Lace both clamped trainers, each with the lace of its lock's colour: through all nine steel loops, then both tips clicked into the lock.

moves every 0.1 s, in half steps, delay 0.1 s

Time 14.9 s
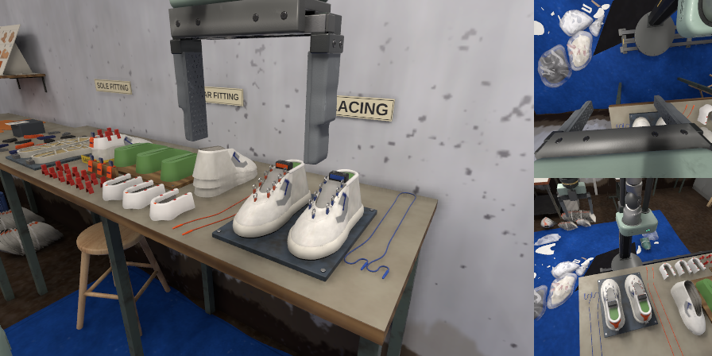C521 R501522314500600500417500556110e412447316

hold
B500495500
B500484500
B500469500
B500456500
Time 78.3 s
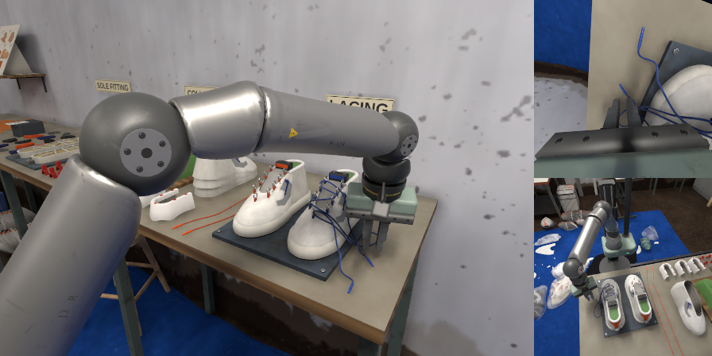C521 R555591382505598521403500523012e474525326

R493512504500454500500
R493512504500456500500
R495516503500474500500
R498520500500492500500
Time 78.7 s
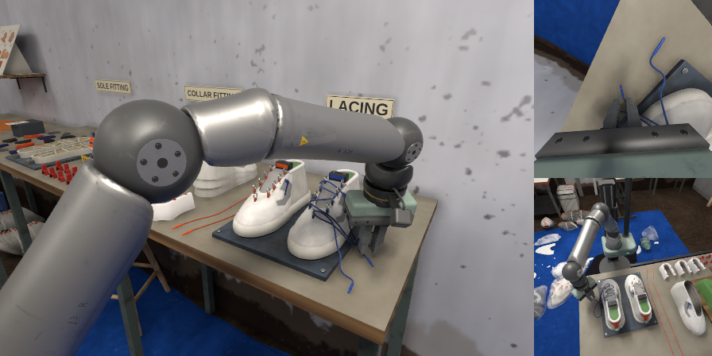C521 R553594383498598521401500490012e477526325

R500516500
R500508500
R500504500
R500500500500500500488
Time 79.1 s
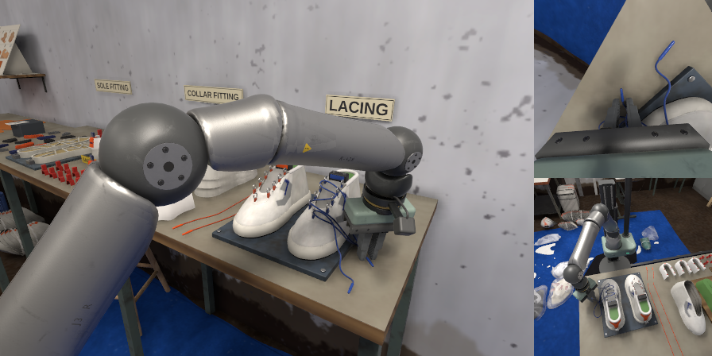C521 R553597383497598521401500486012e478527325

hold
hold
hold
hold
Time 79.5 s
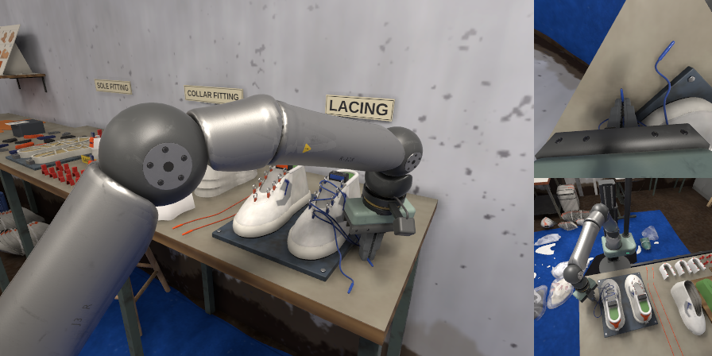C521 R553597383497598521401500486004e478527325

hold
hold
hold
hold
R500474500
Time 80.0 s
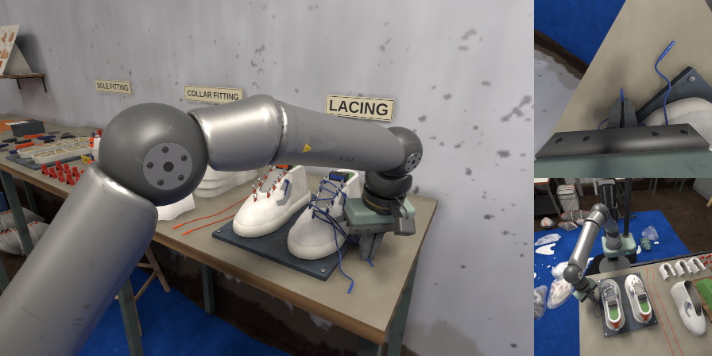C521 R553597383497598521401500486004e478527325

R501446504502504499500
R507422520518524494500
R515414541533546490500
R515414557541558485500
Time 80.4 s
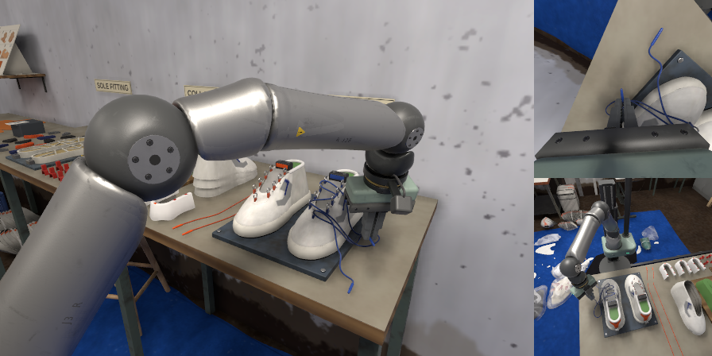C521 R554584386503595530400504499004e475525324

R507422565541560485500
R472434547528556494500
R438448528514544503500
R421470530503502497500
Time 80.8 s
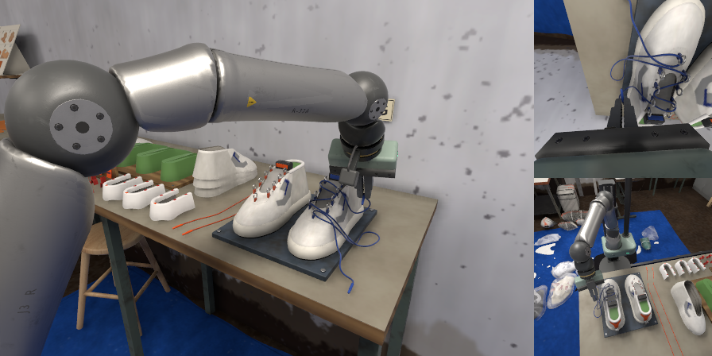C521 R551568397526585545410505542004e463518320

R425488539493458486500
R449496533489430479500
R472498520488416474500
R491498512490412473500
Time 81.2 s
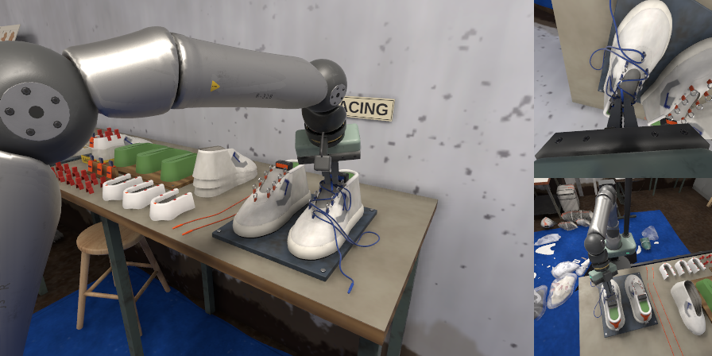C521 R537565404520585549402518509004e456514318

R493496513490410473500
R493496513493408478500
R493496513496408485500
R495498511497406489500
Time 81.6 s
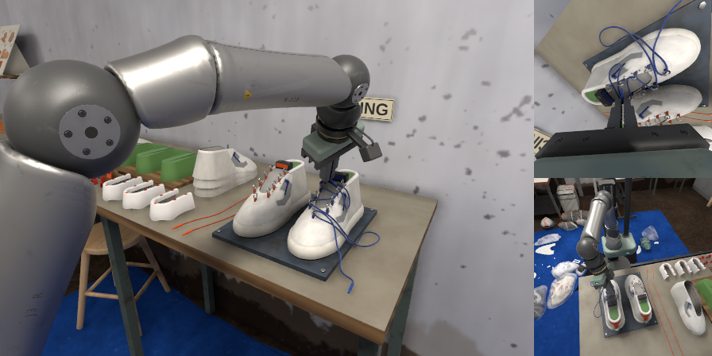C521 R535564407500586551424533444004e464517319

R496500509500412492500
R501508506501446496500
R503512505500480498500
R501508504
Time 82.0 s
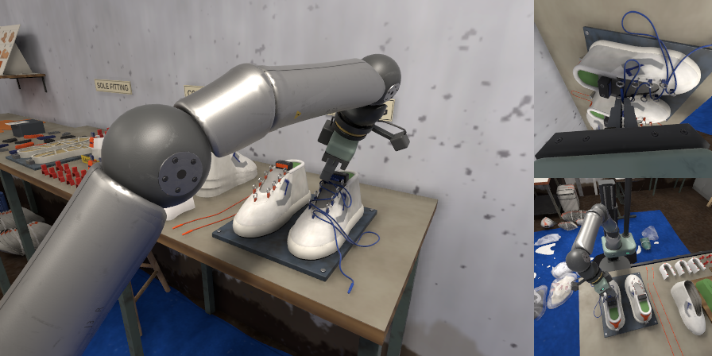C521 R535565409479587545463536414004e478527325

hold
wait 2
R502500499
R507502498
R509502496
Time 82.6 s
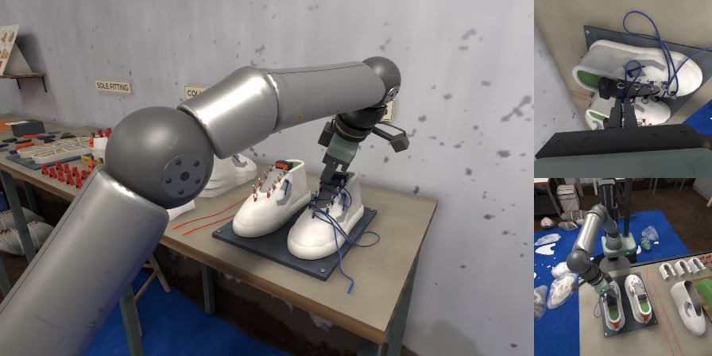C521 R536566409479587545464536414004e479528325

R509502496500502500500
R511502498499510496500
R515504499496520491500
R510502500495526488500
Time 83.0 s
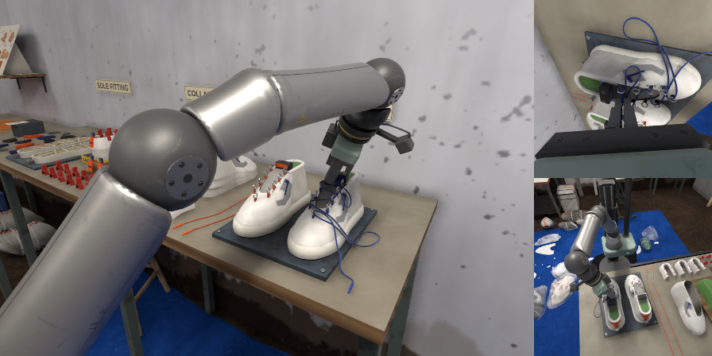C521 R538566408482587545461536415004e479528325

R508502502495528488500
R506502501496520491500
R506502499496510493510
R504502499497504497509
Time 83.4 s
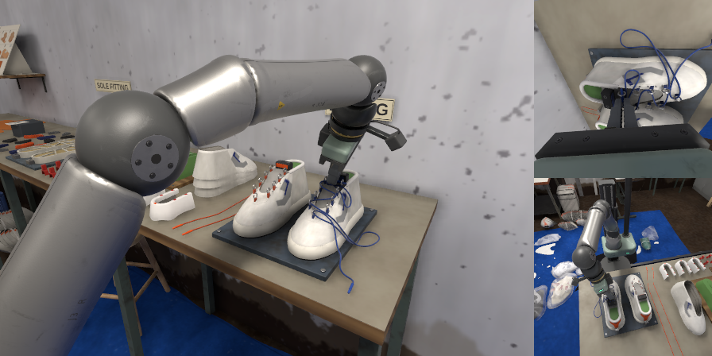C521 R540567409497590544449537422004e473524324

hold
hold
R500498500
R497488497
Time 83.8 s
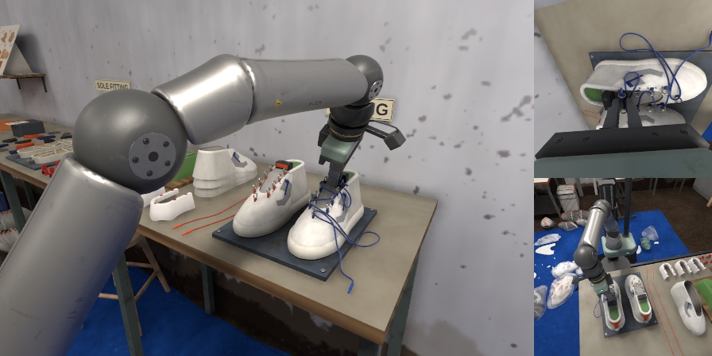C521 R540567409499590543448536422013e473524325

R496478493
R508478483499502496500
R524486477498504493500
R523494481
